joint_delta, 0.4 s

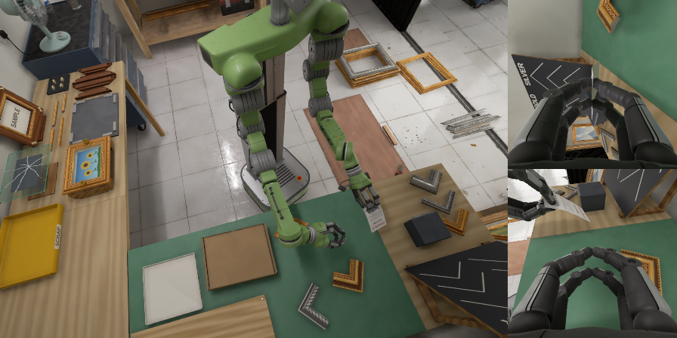R joints 21 2 61 37 87 -105 47, 638 -192 136, 43 70 -57, 85 -53 0, 0, tips 18 -6 146, 18 7 146, -18 6 146, -18 -7 146. L joints -27 -19 56 73 -4 -57 36, 634 -15 157, 88 -17 -46, -45 9 -89, 0, tips 18 5 146, 18 -6 146, -18 -6 146, -18 6 146. Torso joints 741. Base. Camera 641 -523 1162, -40 22 -89, 60 79 -8

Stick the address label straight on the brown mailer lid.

R498498501501499502501500t500502498i500496498m500496499r500503499 L448504502497450458582501t500491496i500514494m500513494r500490495 B500500500
